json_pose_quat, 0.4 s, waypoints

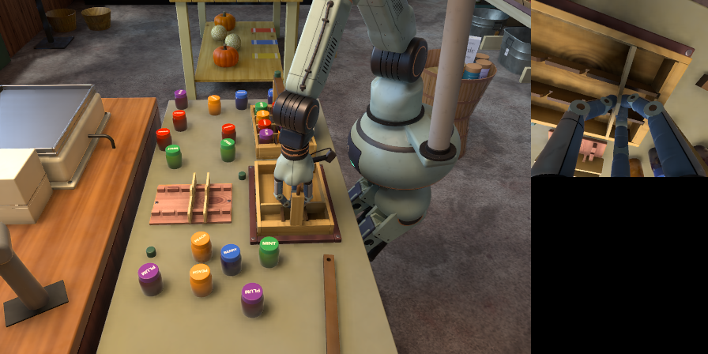R 283 337 53, -4 -3 -100, 21 98 -4, 0, tips 0 -11 146, 8 2 147, -2 5 144. Base. Camera 388 1062 715, -4 -78 -63, -100 4 1
{"arm": {"position": [0.283, 0.337, 0.053], "rotation": [0.016, -0.106, -0.994, 0.017], "gripper": 0.000, "thumb": [0.000, -0.011, 0.146], "index": [0.008, 0.002, 0.147], "middle": [-0.002, 0.005, 0.144]}, "base": [0.000, 0.000, 0.000]}

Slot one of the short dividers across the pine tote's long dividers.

{"arm": {"position": [0.284, 0.337, 0.047], "rotation": [0.015, -0.101, -0.995, 0.018], "gripper": 0.023, "thumb": [-0.002, 0.014, 0.129], "index": [-0.014, -0.016, 0.127], "middle": [0.019, -0.011, 0.124]}, "base": [-0.001, 0.000, 0.000]}
